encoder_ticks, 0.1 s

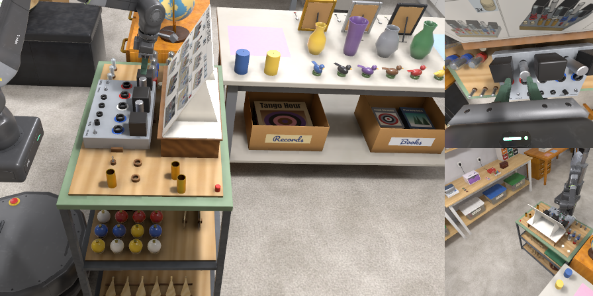R joints -31 40 70 5 78 29, 536 233 179, -15 0 -99, 1 -100 0, 33. Torso joints 429. Base. Camera 713 -1134 1068, 7 73 -68, 100 -3 7
1693,2498,2843,2101,2937,2379,33,429,0,0,2048

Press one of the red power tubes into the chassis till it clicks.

1656,2531,2770,2096,2956,2419,33,429,0,0,2048
